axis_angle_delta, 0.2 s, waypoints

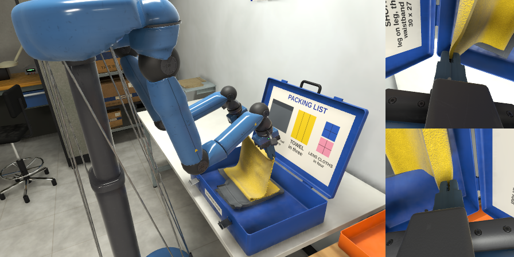R 538 -161 235, 31 -2 -95, 95 -8 31, 3. L 557 66 251, 38 -3 -93, -92 8 -38, 4. Base. Camera -133 -923 850, 35 83 -43, 91 -42 -7

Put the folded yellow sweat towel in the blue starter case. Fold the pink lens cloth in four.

right position: 1.2 -0.1 -1.0; rotation: -0.02 1.00 0.01 1.0; gripper: 0.0
left position: 1.1 -0.1 -1.0; rotation: -0.10 1.00 0.00 0.4; gripper: 0.4
base: 0.0 0.0 0.0
